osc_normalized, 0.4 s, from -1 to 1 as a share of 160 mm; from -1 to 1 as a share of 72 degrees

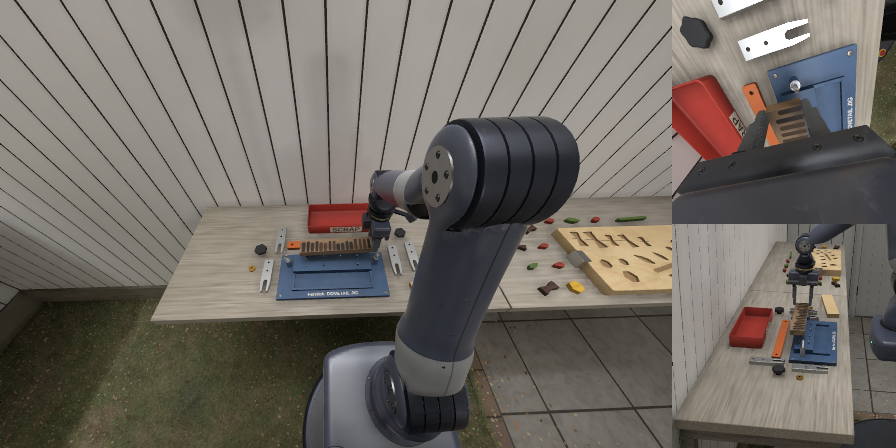R 447 17 107, 0 2 -100, -100 -1 0, 49. Base. Camera 20 151 673, 66 -3 -75, -4 -100 0

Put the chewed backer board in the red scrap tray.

[0.600, -0.132, -0.007, 0.021, 0.002, -0.001, 0.28, 0.000, 0.000, 0.000]
